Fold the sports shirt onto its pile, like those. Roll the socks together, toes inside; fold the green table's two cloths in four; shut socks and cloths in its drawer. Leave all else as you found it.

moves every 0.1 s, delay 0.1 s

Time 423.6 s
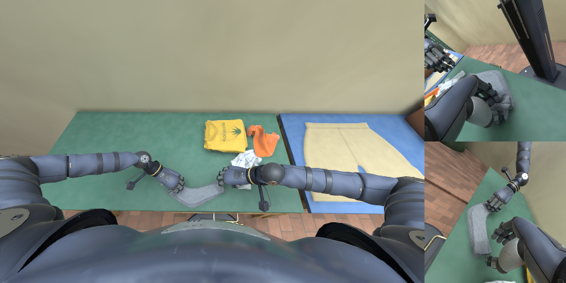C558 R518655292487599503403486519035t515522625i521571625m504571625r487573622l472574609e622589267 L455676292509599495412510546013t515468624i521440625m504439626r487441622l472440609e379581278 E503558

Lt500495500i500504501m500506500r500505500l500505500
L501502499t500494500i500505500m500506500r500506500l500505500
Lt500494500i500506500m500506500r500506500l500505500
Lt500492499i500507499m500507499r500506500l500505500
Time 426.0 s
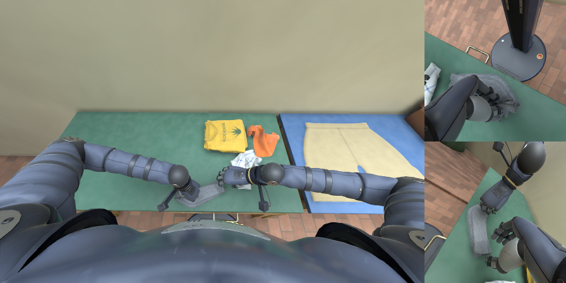C558 R518655292487599503403486519035t515522625i521571625m504571625r487573622l472574609e622589267 L468669285451584524425446538001t515463626i522446626m504448625r487453622l472451609e399589296 E503558

L510507495505500509500
L505503497503500505500
hold
hold
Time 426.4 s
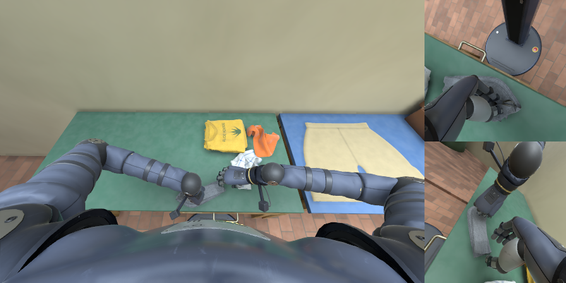C558 R518655292487599503403486519035t515522625i521571625m504571625r487573622l472574609e621589267 L471671284442576529432435535001t515463626i522446626m504448625r487453622l472451609e410595299 E503558

hold
hold
hold
hold
hold
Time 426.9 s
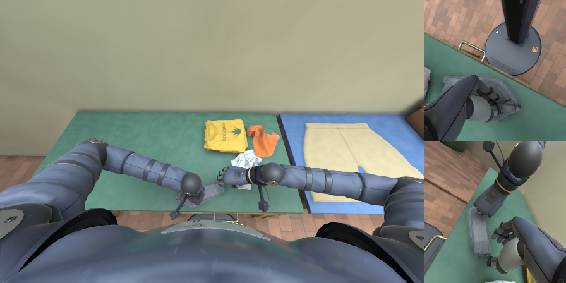C558 R518655292487599503403486519035t515522625i521571625m504571625r487573622l472574609e622589267 L471671284442576529432436535001t515463626i522446626m504448625r487453622l472451609e410595299 E503558

L501499500498500495500
L503499499496500491500t501478492i498512496m500505498r500498500l500498500
L503499499495501489500t500494496i499499498m500496499r500490500l499490501
L503499498494501489500t500497499i499499499m500497500r500492500l500493500
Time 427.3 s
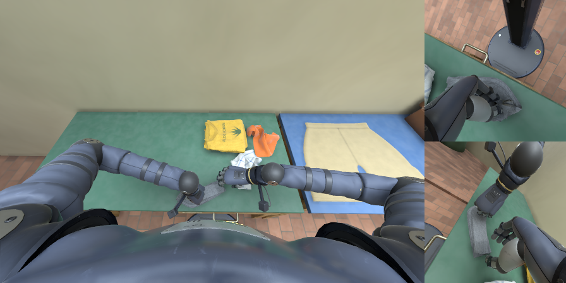C558 R518655292487599503403486519035t515522625i521571625m504571625r487573622l472574609e622589267 L472671284448581527428441536001t515463626i522446627m504448625r487453622l472451609e407594298 E503558

L502499499494500489500t500508499i499490499m501489500r500487500l500487500
L503499499494499489500t500503500i500496499m501495500r500496500l501496499
L503499499494500489500t500512499i500488498m501487499r500491499l500491500
L502500498494500489500t500503500i500498500m500498500r500497500l500497500
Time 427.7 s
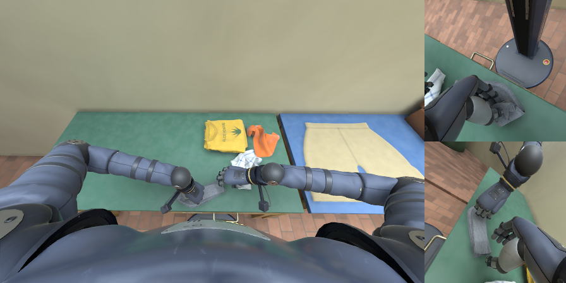C558 R518655292487599503403486519035t515522625i521571625m504571625r487573622l472574609e622589267 L474671283462590520420457541012t515467625i521439626m504439625r487440622l472439609e400591295 E503558

L502500499495500489500t500510500i500491500m500492500r500490500l500490500e487491495
L503500498495500489500t500506500i500495501r500492500l500492500
L504500498494500489500
L505501497494500489500
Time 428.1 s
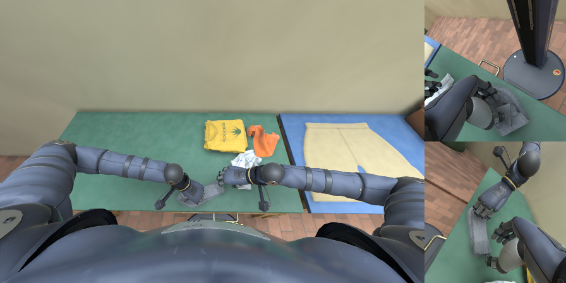C558 R518655292487599503403486519035t515522625i521571625m504571625r487573622l472574609e622589267 L476671282477597512414474544028t515475625i521431625m504432625r487432622l472430609e394588292 E503558

L505502497494500489500
L505502496494500489500
L505501497494500489500
L505500498495499489500m500499500r500499500l501499500
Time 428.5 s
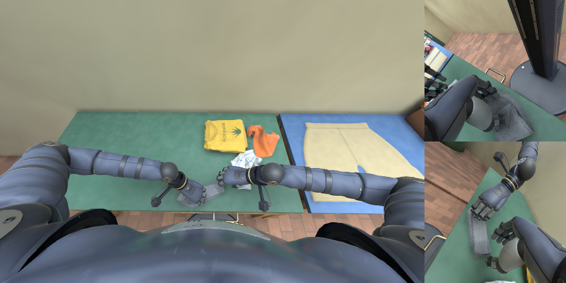C558 R518655292487599503403486519035t515522625i521571625m504571625r487573622l472574609e622589267 L479671280493600503411492546032t515477624i521430626m504430625r487429621l472428609e391586290 E503558

L502493500496497490500
L499485501496496491500t500501500i500499500m500498500r500499500l500498500
L496481502496496491500r500499500
L494482503496496491500t500502500i500498500m500498500r500498500l500498500
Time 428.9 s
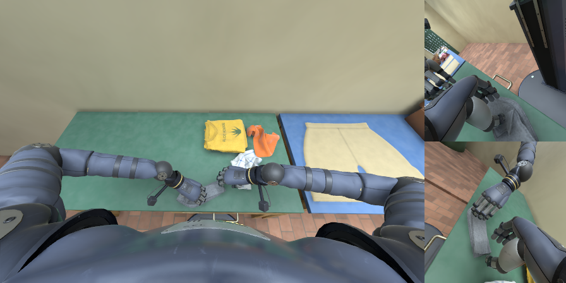C558 R518655291487599503403486519035t515522625i521571625m504571625r487573622l472574609e622589267 L480668280508600497410508543033t515477624i521429626m504429625r487428621l473427609e387584287 E503558

L486487506496496493500t500502500i500498500
L478492511497497494500t500503500i500497500m500498500r500498500l500497500
L474494513498498495500l500498500
L473495513498498495500t500503500i500497500m500498500r500498500l500497500
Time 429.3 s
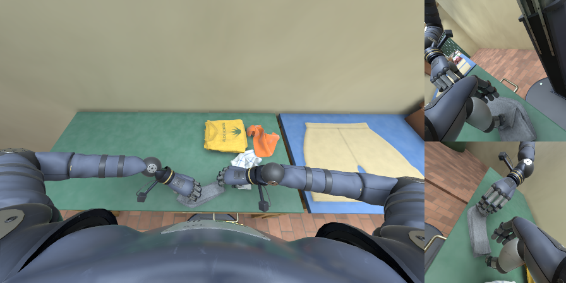C558 R518655292487599503403486519035t515522625i521571625m504571625r487573622l472574609e622589267 L475662282519598492409521537037t515479624i521427626m504427625r487426621l473425609e380579280 E503558

L473495514498498494500r500498500
L473495514498498494500t500503500i500498500m500497500r500497500l500498500
L473495514498498495500
L475495512498498495500
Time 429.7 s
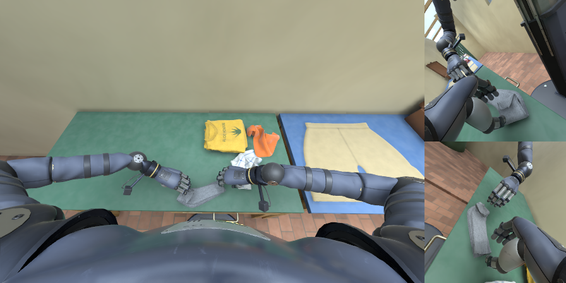C558 R518655292487599503403486519035t515522625i521571625m504571625r487573622l472574609e622589267 L464660288528596490411529534043t515482624i521424626m504424625r487424621l473422609e374576272 E503558

L485497508
L495499503499499499500
hold
hold
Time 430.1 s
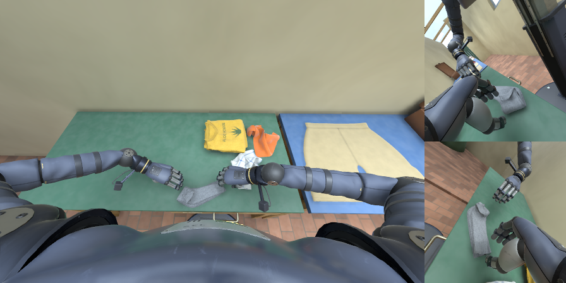C558 R518655292487599503403486519035t515522625i521571625m504571625r487573622l472574609e622589267 L457658292533594489411534531045t515483624i521424626m504423625r487423621l472421609e372574269 E503558

R506499500500501501500 L501503498503502507500t500499500i500501500r500501500l500501500e501495507
R512498501 L502505497505503513500t500497500i500503500m500503500r500503500l500502500
R515497501501501501500 L503505498506504515500t501494500i500504500m500501500
R515497501501501501500 L503505498506504515500t500497500m500503500r500503500l500502500
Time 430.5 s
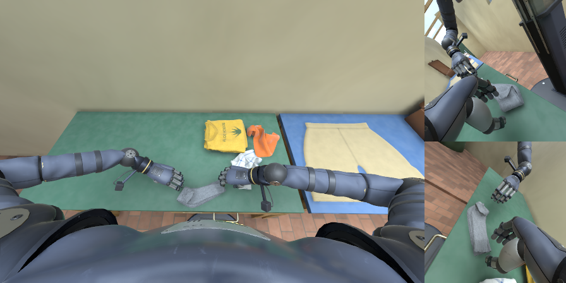C558 R521655292486599503403486520035t515522625i521571625m504571625r487573622l472574609e624587266 L457660291523597492409525534044t515482624i521424626m504423625r487424621l472422609e373573271 E503558

R514498500500501501500 L503505498507504515500t500496500i500503500m500501500r500502500l500502500
R514498501500501501500 L503506498507503515500t501491499i500506499m500504500r500503500l500504500
R514497501500501501500 L503506498506503515500t500499500i500502500m499500500l500503500
R514497501500501501500 L502506498506504515500t500494499i500505499m500503500r500503500l500503500
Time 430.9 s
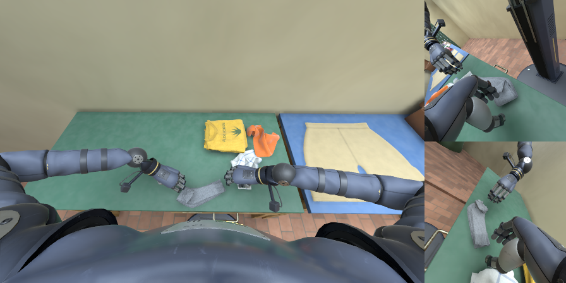C558 R526654292484599504404484521035t515522625i521571625m504571625r487573622l472574609e628582263 L457662291501600501408501540034t515477624i521429626m504426625r487427621l472425609e375572277 E503558

R514498501 L503506498507504515500t499502500i500499500m500503500
R514499500500501501500 L503506498507503514500t500497500i500502500m500502500
R513499501500501501500 L502505499504502509500t501491498i500504499m500502499e511505513
R513499501500502501500 L501505499t500499500i500501500m500501500
